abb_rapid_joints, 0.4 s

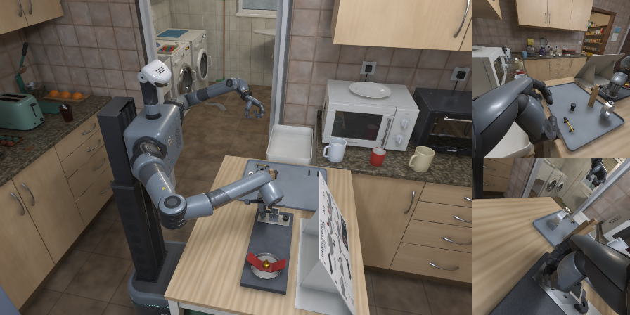R joints 55 69 -52 100 116 -72 -62, 540 -196 55, 0 -1 -100, -13 99 -1, 19, tips 15 29 124, 25 63 124, 6 65 125, -13 40 66. L joints -17 69 37 124 112 -65 20, 464 324 222, -1 -66 -75, -98 17 -13, 12, tips 17 -26 108, 26 -66 109, 6 -44 74, -13 -40 66. Torso joints 659. Base. Camera 551 -1178 1005, -10 82 -56, 99 12 0
T_ROB_R: MoveAbsJ [54.6,69.3,-51.6,100.1,115.8,-72.2,-61.9], vmax, fine, tool0;
T_ROB_R: g_MoveTo 19.3;
T_ROB_R: Set_thumb [15.5,28.6,123.8];
T_ROB_R: Set_index [25.0,63.5,124.4];
T_ROB_R: Set_middle [5.6,65.4,124.6];
T_ROB_R: Set_ring [-13.1,40.4,65.6];
T_ROB_L: MoveAbsJ [-17.2,69.4,37.4,123.9,111.6,-64.5,20.2], vmax, fine, tool0;
T_ROB_L: g_MoveTo 12.5;
T_ROB_L: Set_thumb [17.4,-26.1,108.1];
T_ROB_L: Set_index [25.7,-66.1,108.9];
T_ROB_L: Set_middle [5.6,-44.1,74.4];
T_ROB_L: Set_ring [-13.1,-40.4,66.3];
Set_torso [659.1];
Set_base [0.0,0.0,0.0];

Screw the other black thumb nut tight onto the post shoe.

T_ROB_R: MoveAbsJ [49.9,82.0,-55.9,119.1,93.9,-45.7,-12.8], vmax, fine, tool0;
T_ROB_R: g_MoveTo 23.1;
T_ROB_R: Set_thumb [17.1,25.7,124.5];
T_ROB_R: Set_index [25.1,65.3,124.8];
T_ROB_R: Set_middle [5.6,66.2,125.9];
T_ROB_R: Set_ring [-13.2,40.4,66.6];
T_ROB_L: MoveAbsJ [-17.1,69.5,37.3,124.0,111.5,-64.4,20.4], vmax, fine, tool0;
T_ROB_L: g_MoveTo 12.3;
T_ROB_L: Set_thumb [17.4,-26.2,108.1];
T_ROB_L: Set_index [25.3,-66.2,108.8];
T_ROB_L: Set_middle [5.6,-44.1,74.6];
T_ROB_L: Set_ring [-13.3,-40.0,65.8];
Set_base [0.1,0.0,0.0];
